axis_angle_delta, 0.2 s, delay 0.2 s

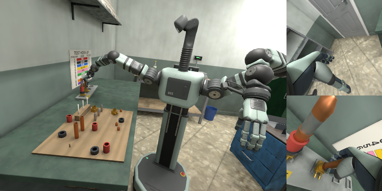R 115 -820 81, -9 -2 -100, 25 -97 0, 16, tips 13 21 105, 20 50 105, 6 48 105, -8 36 47. L 505 265 242, 0 0 -100, -100 0 0, 81, tips 13 10 103, 18 -89 104, 3 -89 105, -11 -90 102. Base. Camera 941 107 455, -87 -36 -34, -42 90 11

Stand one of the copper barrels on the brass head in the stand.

right position: 0.0 0.0 2.2; gripper: 3.9; thumb: 0.0 -1.1 0.0; index: 0.0 1.4 0.1; middle: 0.0 1.7 0.1; ring: 0.0 -0.1 0.5
left position: 0.0 0.0 0.0; rotation: -0.77 -0.63 0.06 0.1
base: 0.0 0.0 0.0
